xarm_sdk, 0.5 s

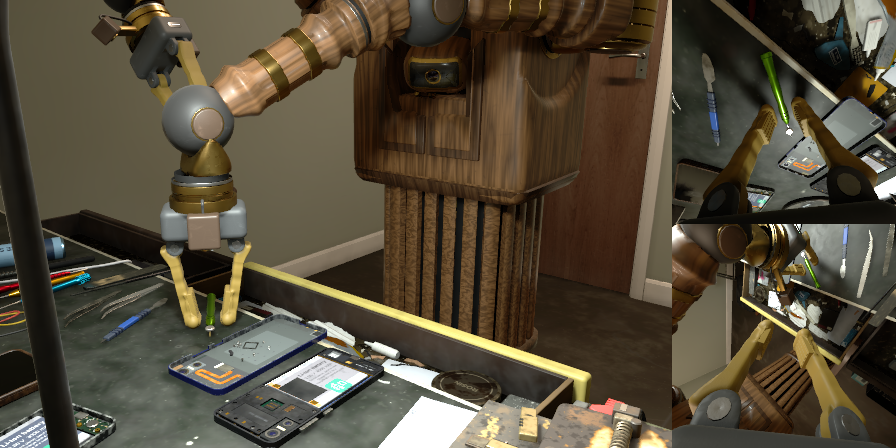R 515 -88 214, 0 64 -77, 1 -77 -64, 28. L 600 34 15, 0 0 -100, -79 61 0, 20. Camera 989 572 296, -72 -64 -27, -67 74 0
right.set_servo_cartesian([515.0, -88.1, 214.3, -139.9, -0.1, 0.3])
right.set_gripper_position(235)
left.set_servo_cartesian([600.0, 34.2, 14.7, 179.9, -0.2, -127.9])
left.set_gripper_position(174)

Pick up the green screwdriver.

right.set_servo_cartesian([515.7, -88.1, 213.7, -139.9, -0.1, 0.3])
left.set_servo_cartesian([600.0, 34.7, 10.8, 179.8, -0.2, -127.8])
left.set_gripper_position(82)
